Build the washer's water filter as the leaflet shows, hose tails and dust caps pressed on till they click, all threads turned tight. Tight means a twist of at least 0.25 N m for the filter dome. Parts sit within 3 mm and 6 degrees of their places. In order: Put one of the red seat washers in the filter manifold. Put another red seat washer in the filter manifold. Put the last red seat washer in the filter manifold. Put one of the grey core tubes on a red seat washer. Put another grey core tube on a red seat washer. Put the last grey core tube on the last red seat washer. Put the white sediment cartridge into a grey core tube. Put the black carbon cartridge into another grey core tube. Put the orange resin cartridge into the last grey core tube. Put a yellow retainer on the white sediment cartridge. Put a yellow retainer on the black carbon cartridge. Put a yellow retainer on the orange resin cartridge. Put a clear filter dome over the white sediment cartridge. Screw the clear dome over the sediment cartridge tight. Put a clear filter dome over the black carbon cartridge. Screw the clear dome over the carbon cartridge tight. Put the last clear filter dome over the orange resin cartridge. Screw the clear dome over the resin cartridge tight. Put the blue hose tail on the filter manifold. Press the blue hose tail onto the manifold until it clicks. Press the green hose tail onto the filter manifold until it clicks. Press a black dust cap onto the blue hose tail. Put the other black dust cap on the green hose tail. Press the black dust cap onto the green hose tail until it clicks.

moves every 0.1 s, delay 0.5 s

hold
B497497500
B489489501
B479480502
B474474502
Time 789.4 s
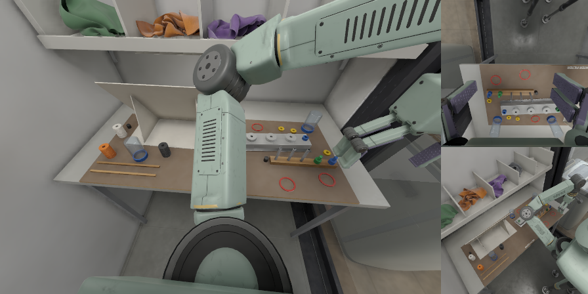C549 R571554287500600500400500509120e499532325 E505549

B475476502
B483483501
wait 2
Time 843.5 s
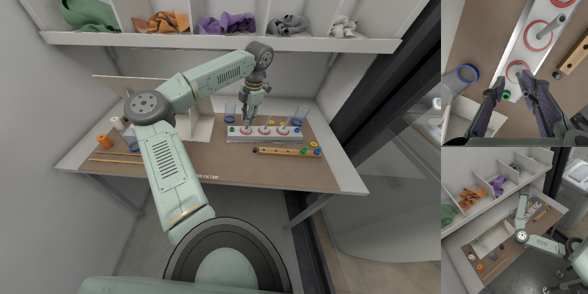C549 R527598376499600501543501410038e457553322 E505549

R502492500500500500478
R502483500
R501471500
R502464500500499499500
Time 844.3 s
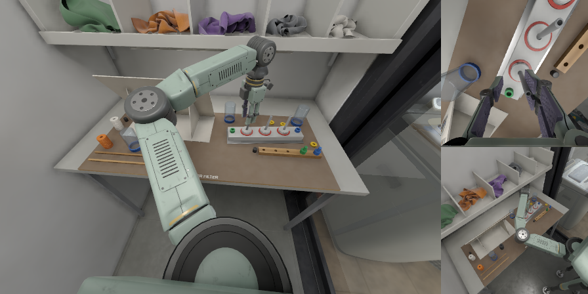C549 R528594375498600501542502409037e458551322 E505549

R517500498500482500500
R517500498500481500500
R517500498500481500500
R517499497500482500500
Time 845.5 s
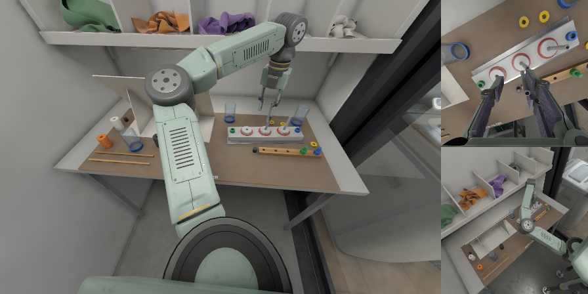C549 R546582373499600500589501455038e472541324 E505549

R517501499500482500500
R517501500500482500500
R517501500500482500500
R517501501500483499500
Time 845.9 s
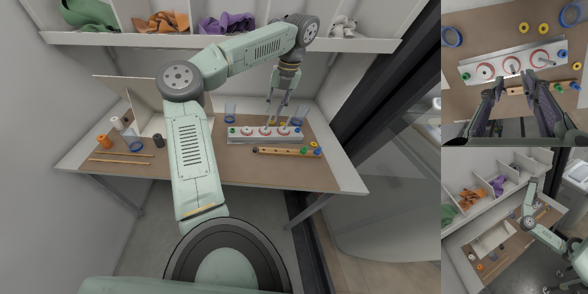C549 R553582372500600500598500480038e478539325 E505549

R517502503501482499500
R516503504501482500500
R514504503500484500500
R511505503500487500500
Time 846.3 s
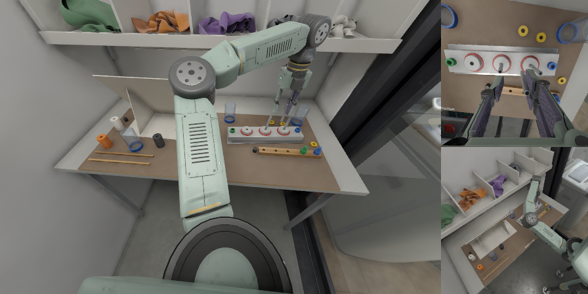C549 R561582372499600499600501507038e484538326 E505549

R507506502500490500500
R503505501500494500500
R501502500500497500500
hold
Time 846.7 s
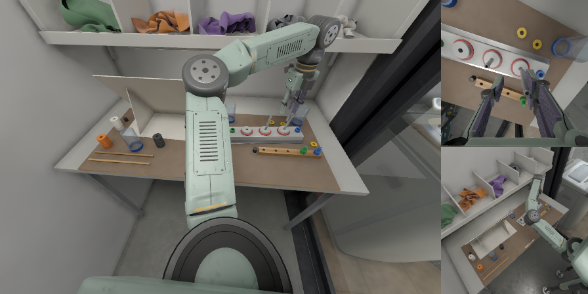C549 R568583373500600500594500533038e491537327 E505549

R500500500
hold
hold
hold
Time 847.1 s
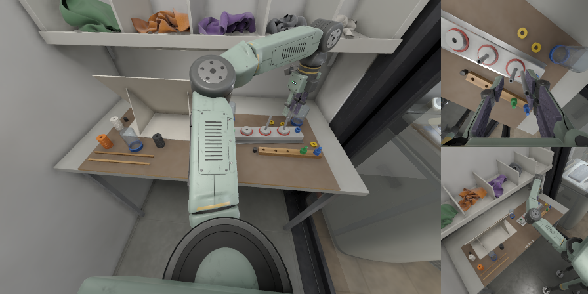C549 R570586374500600500589501545038e494538327 E505549

R504497494500502499500
R507494486500504499500
R501491477500508499500
R489491472499511499500e476501498
R474493476499511499500e465509499
R463498485499510500500e461510497
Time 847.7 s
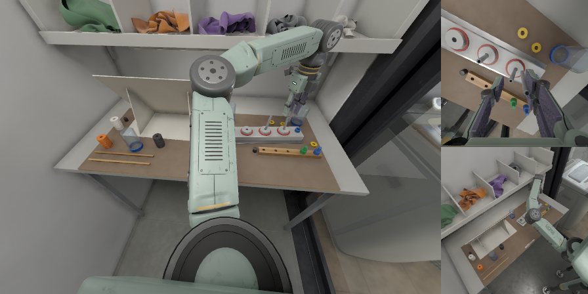C549 R570586373500600500589500545038e494538327 E505549

R458502493500509501500
R457505498500508501500
R456507503499508501500
R457508506499509501500
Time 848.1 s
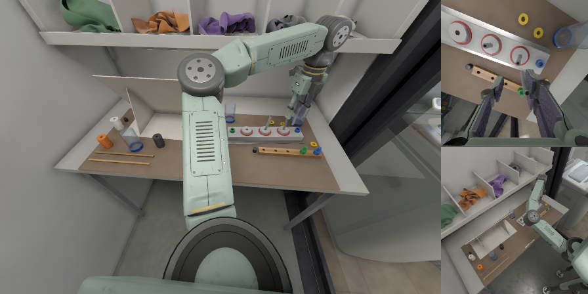C549 R568582363501600499594499533038e489537326 E505549

R460509510500509500500
R461511513500508500500e474506489
R464513516500507501500e479505490
R468513516500507501500
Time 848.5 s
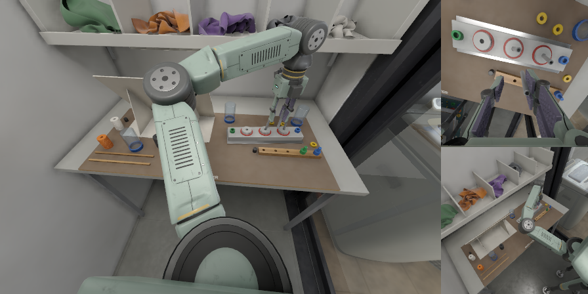C549 R551583361501600500598499520038e472540324 E505549

R477510512500506501500
R485507509
R493504504500501500500
hold
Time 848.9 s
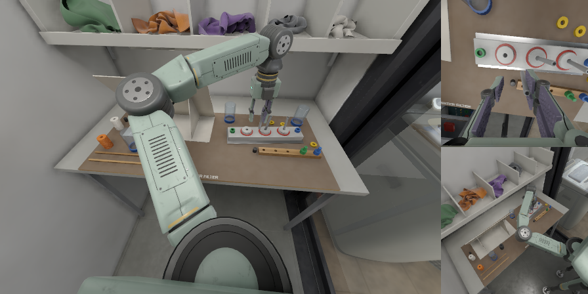C549 R533587365501600500600499508038e459543319 E505549

R500500500
hold
hold
hold
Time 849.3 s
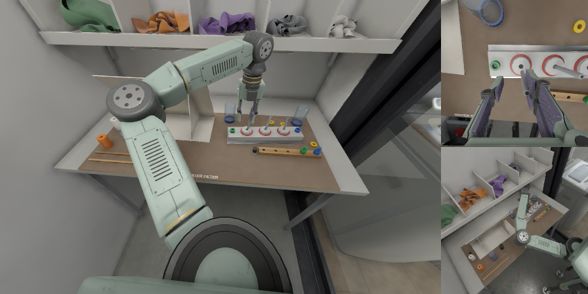C549 R524591370500600500600500501038e453546317 E505549

R500503503
R500506506
R500509505
R500509503501500500500
R500508501
R500508500
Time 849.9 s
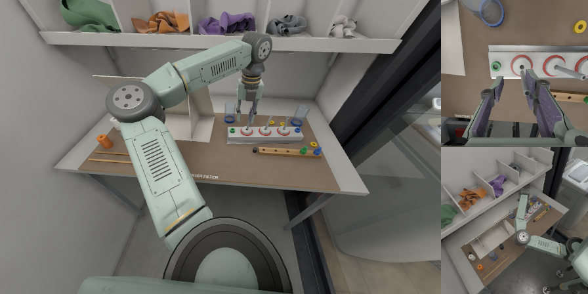C549 R524592370500600499600500501038e453546317 E505549

R500509500
R500508500
R500505500
hold
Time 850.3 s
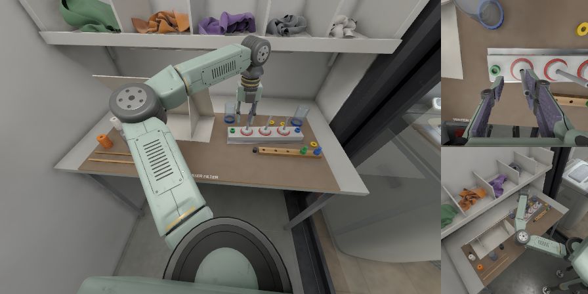C549 R524595372500600500600500501038e453548318 E505549

hold
R501504500
R503505500
R504506500
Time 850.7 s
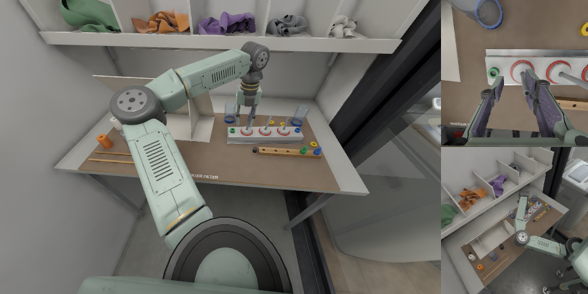C549 R524598372500600500600500501038e453549318 E505549

R504507500
R503508500
R502509500
R501510500
R501511500
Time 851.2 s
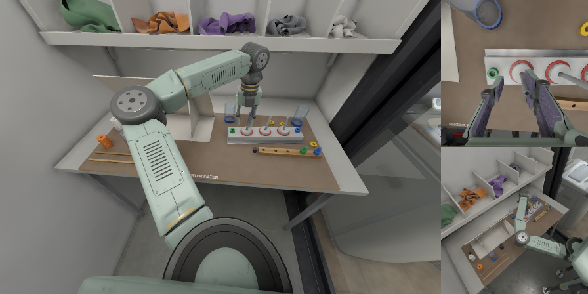C549 R525598373501600500600499501038e453549318 E505549

R501512500
R501512500
hold
R498510500
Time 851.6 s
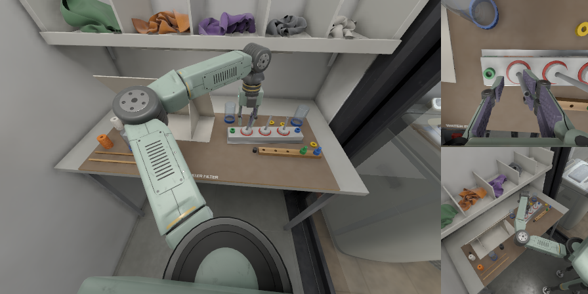C549 R526599373501600501600499501037e454550319 E505549

R498509500499500502500
hold
hold
hold
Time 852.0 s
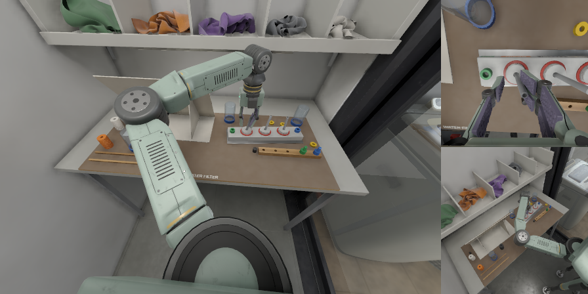C549 R528600373502600501600498501036e454550320 E505549

hold
hold
R500504500499500501513
R503503500
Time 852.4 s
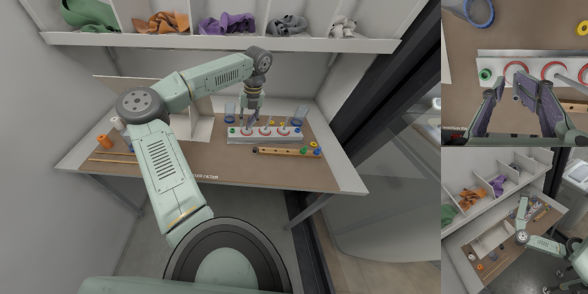C549 R528601373501600501600499501034e454551320 E505549

R506504501500500501500
R508504500
R509505500
R510507500
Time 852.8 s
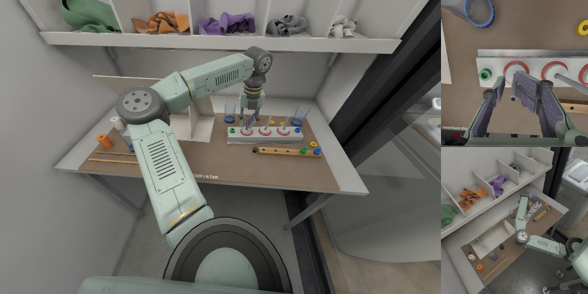C549 R528601372501600500600499501033e454551320 E505549

R509509500
R507508500
R503506500
R501505500
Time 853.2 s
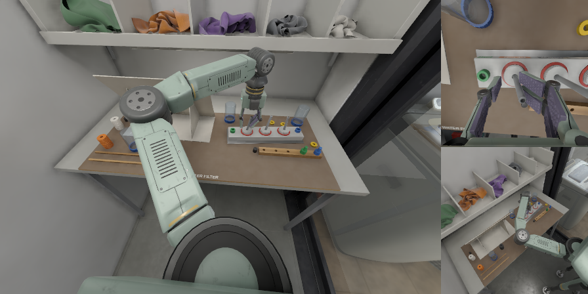C549 R529602373499600500600501501046e456550321 E505549

hold
R500501500
hold
hold
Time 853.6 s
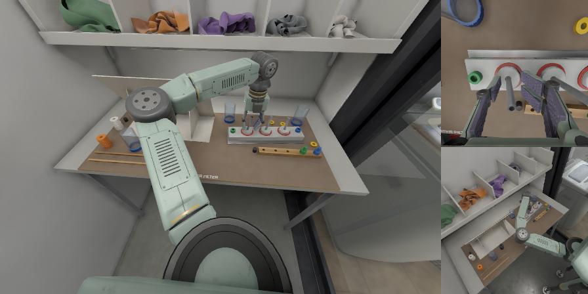C549 R532605372500600500600500501049e458552322 E505549

R498494500500500500488
R496487500
R493480500
R492476500
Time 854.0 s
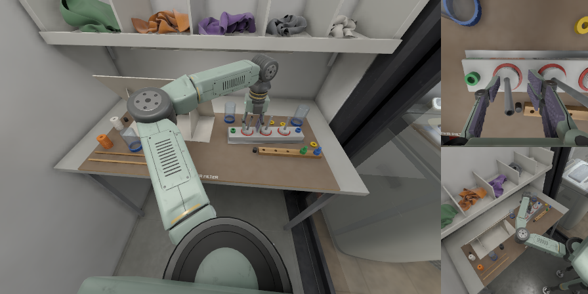C549 R533606372500600500600500501052e458552322 E505549

R494480500
R496486500
hold
R500498500
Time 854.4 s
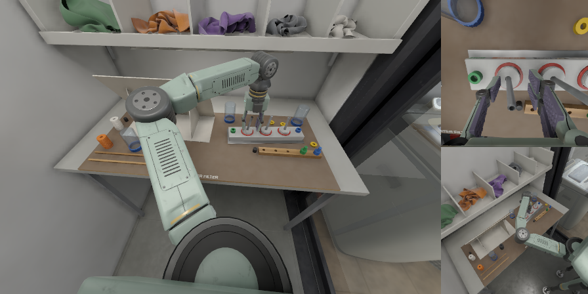C549 R532604372500600500600500501046e458551322 E505549

hold
R500500500500500500473
hold
hold
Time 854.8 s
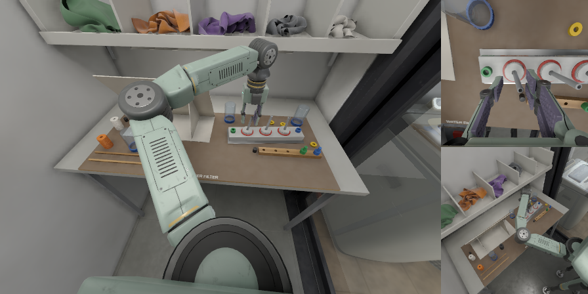C549 R529595372500600500600500501040e457547320 E505549

hold
hold
hold
R500496500500500500525
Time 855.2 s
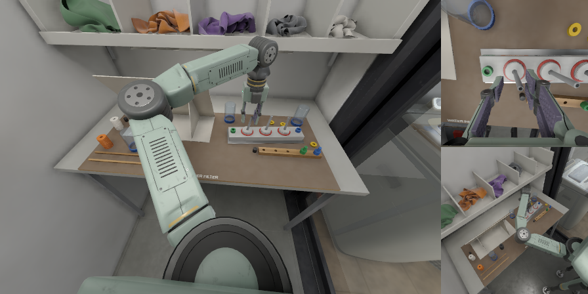C549 R529595372500600500600500501036e457547320 E505549

R500487500
R502480500500499500500
R507479500500496500500
R514483500500492500500
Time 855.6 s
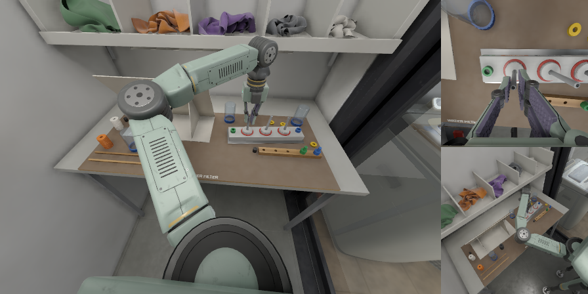C549 R529595372500600500600500501013e457547320 E505549

R522489500500486500500
R528495500500483500500
R531498500500481500500
R529499501500482500500
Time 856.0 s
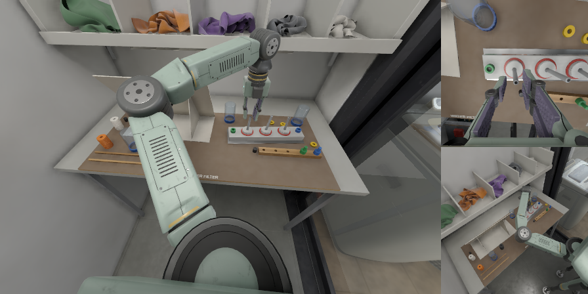C549 R530589372500600500600500502033e458545320 E505549

R525500501500484500500
R519501500500488500500
R512503500500492500500
R507503500
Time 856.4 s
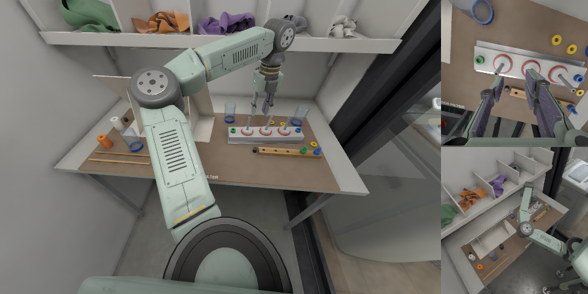C549 R540585372500600500597500523039e465541321 E505549

hold
hold
hold
R500505500
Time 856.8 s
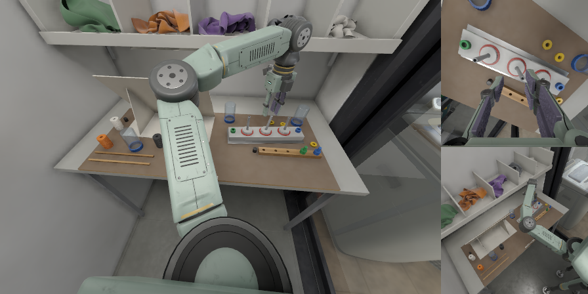C549 R550585372499600500590501543039e475539324 E505549

R500510500
R499515500500499500500
R499518500
R500515500
R500510500
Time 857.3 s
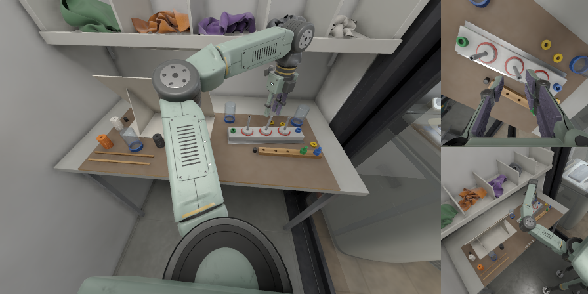C549 R551585373500600500589501545039e476539325 E505549

R500505500
hold
hold
R500499500500500500475
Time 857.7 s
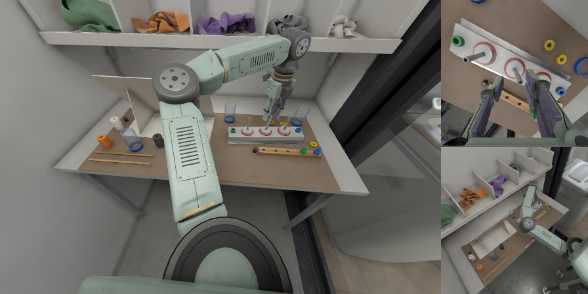C549 R551591373500600500589500546039e475541325 E505549

hold
hold
hold
hold
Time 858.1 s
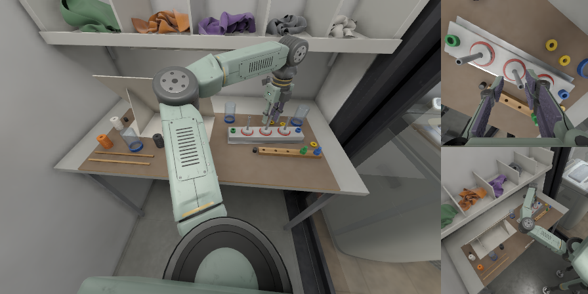C549 R551594372500600500589500545039e474542326 E505549

hold
R500499500500500500529
R500493500
R501486500
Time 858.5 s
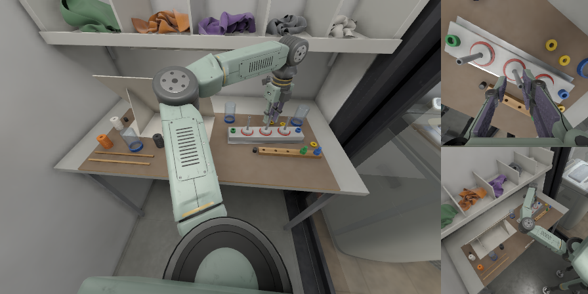C549 R551594372500600500589500545024e474542326 E505549

R506479500
R514477500
R528482501
R539492501
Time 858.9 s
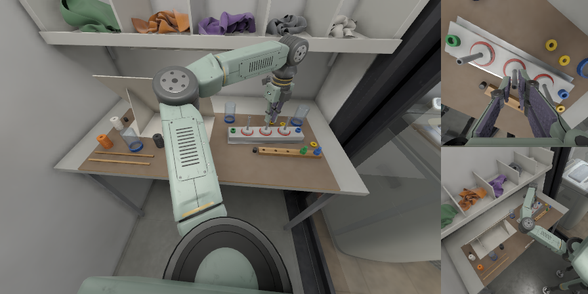C549 R551594372500600500589501545016e474542326 E505549

R542502501
R537509500
R522517500e515512506
R509522500
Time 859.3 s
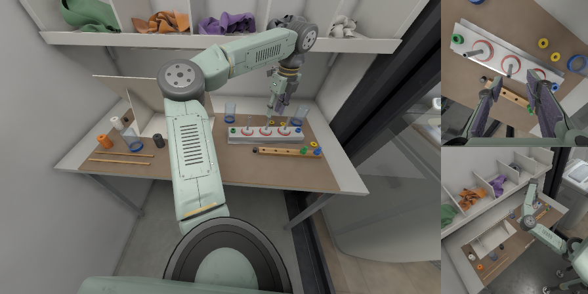C549 R555585373500600500589500546042e478539325 E505549

R501520501
R500515500
R500507500
R500502500
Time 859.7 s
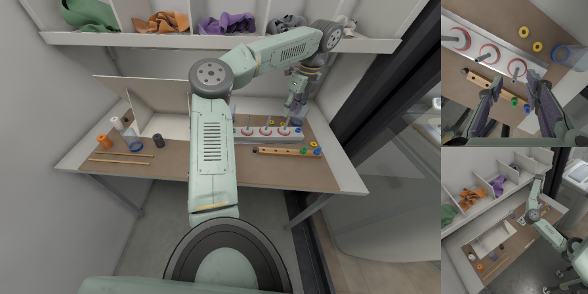C549 R571586373499600499589501545042e493539328 E505549

hold
R500500500500500499471
hold
hold
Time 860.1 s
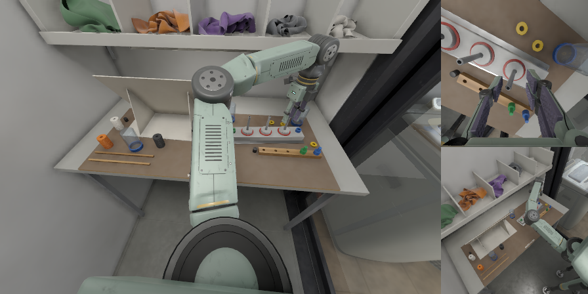C549 R572594373499600500589501545042e494544330 E505549

hold
hold
hold
hold
hold
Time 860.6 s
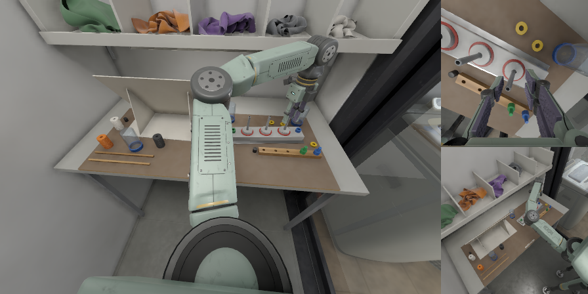C549 R572594373500600500589500546035e493544330 E505549

hold
hold
hold
hold
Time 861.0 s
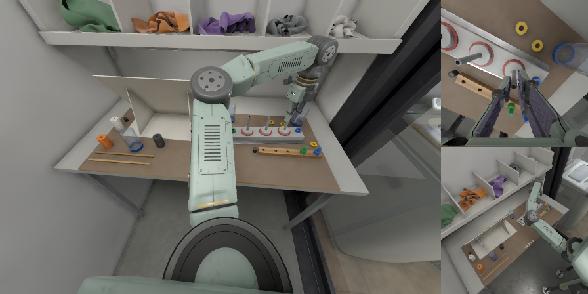C549 R572594373500600500589500546013e493544330 E505549

R500491500500500500513
R499482499
R496475498
R489474496500498500500
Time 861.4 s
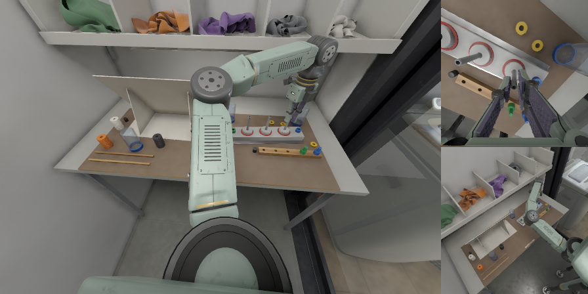C549 R572594373500600500589500546013e493544330 E505549

R474478491500494500500
R459485487500492500526
R450492484500490500500
R449496483500489501500
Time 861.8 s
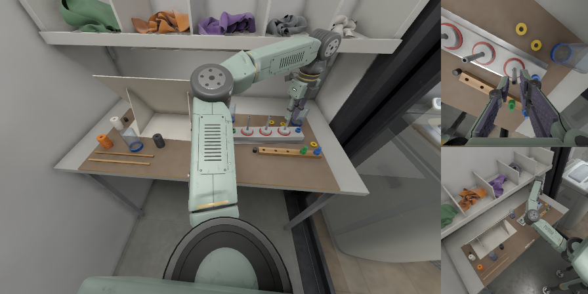C549 R572589373500600500589500545023e494542329 E505549

R448499482499489501500e450503483
R448500483499490500500e452513485
R447501484499490500500e453511481
R446501483499490501500
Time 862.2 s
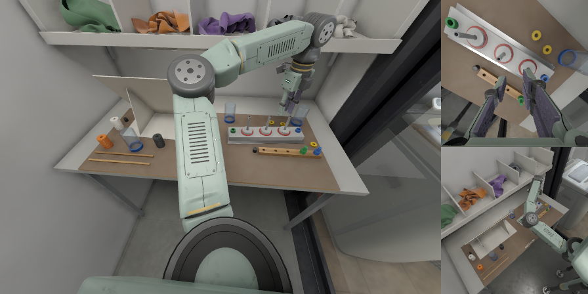C549 R559581368501600500585499553033e484537326 E505549

R448500483499490501500
R447500483499489500500
R447500484499489500500
R448501483499490500500
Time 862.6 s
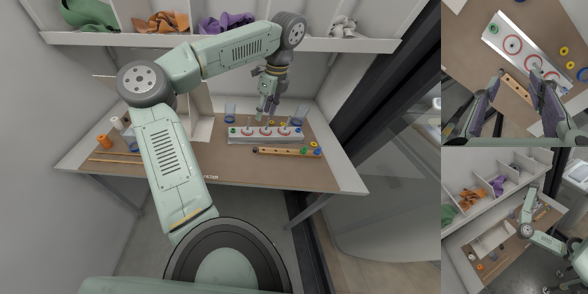C549 R537580361501600501575499566052e462537318 E505549

R448501483499490501500e467507463
R448500483500490501500e470506461
R447500484500490500500e473501456
R447500483499490500500
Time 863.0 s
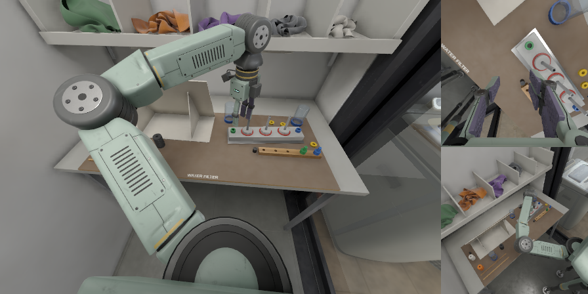C549 R514580354500600501564499577052e443538306 E505549

R447501483499490501500
R449501484499490501500
R454501485499491500500
R459500487500492500500
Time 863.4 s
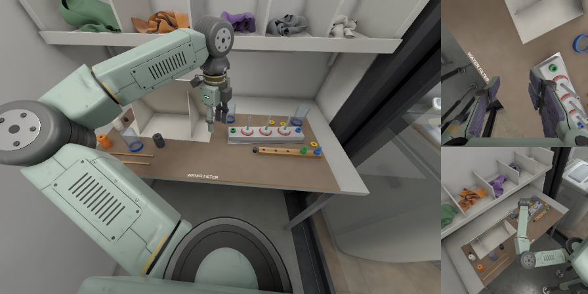C549 R492580347500600501552499585052e429540289 E505549

R470500491500494501500
R482500494500496501500
R492500498
hold
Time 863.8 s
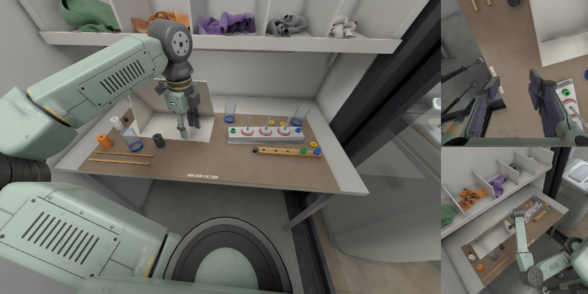C549 R470581340500600500539500592052e419542271 E505549

R500500500
hold
hold
hold
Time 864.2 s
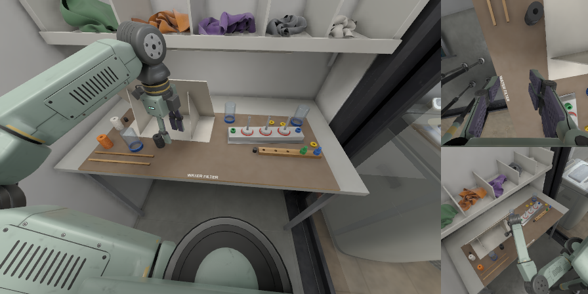C549 R459581336500600500531500595052e416544260 E505549

B502501504
B508505516
B517510534
B525514550
B530517559
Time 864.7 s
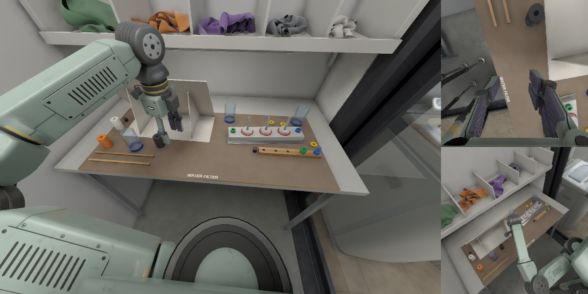C549 R458581336500600500532500595052e416544260 E505549

B531518562
B529518561
B526516554
B520512541
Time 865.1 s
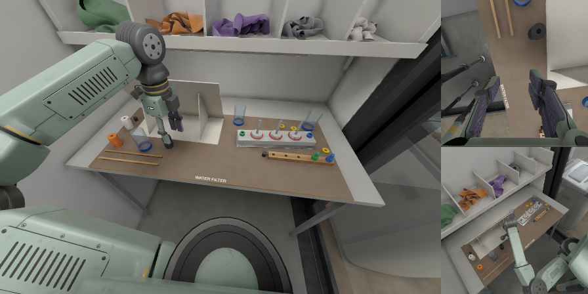C549 R458581336499600501532500595052e418544260 E505549

B512507524
hold
hold
hold
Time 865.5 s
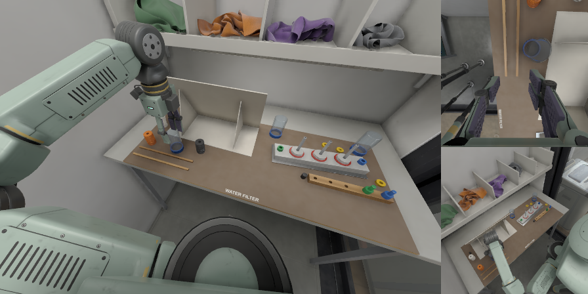C549 R458581336500600500532500595052e418544260 E505549

hold
hold
hold
E499500
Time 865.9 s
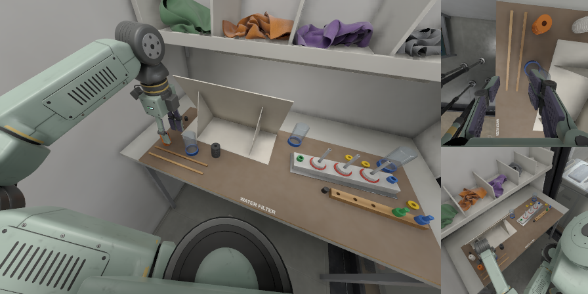C549 R458581336500600500532500595052e416544260 E505549

E486499
E459498
E428496
E407494
E405494
